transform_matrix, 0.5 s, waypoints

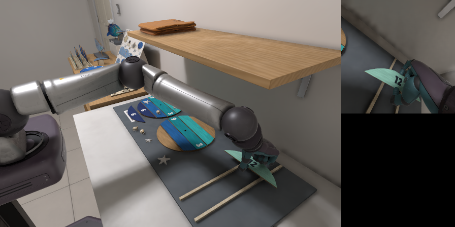R 639 -292 36, 0 0 -100, 100 1 0, 25, tips 16 20 106, 16 74 107, 6 45 65, -10 42 58, -22 41 53. Base. Camera 224 -547 492, 41 75 -52, 86 -50 -4
matrix: -0.012 1.000 -0.002 0.639 1.000 0.012 0.001 -0.292 0.002 -0.001 -1.000 0.036; gripper: 0.025; thumb: 0.016 0.020 0.106; index: 0.016 0.074 0.107; middle: 0.006 0.045 0.065; ring: -0.010 0.042 0.058; little: -0.022 0.041 0.053
base: 0.000 0.000 0.000

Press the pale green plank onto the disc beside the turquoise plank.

matrix: 0.029 1.000 0.000 0.667 1.000 -0.029 -0.001 -0.110 -0.001 0.000 -1.000 0.051; gripper: 0.021; thumb: 0.016 0.022 0.106; index: 0.017 0.071 0.107; ring: -0.010 0.041 0.059; little: -0.021 0.041 0.054
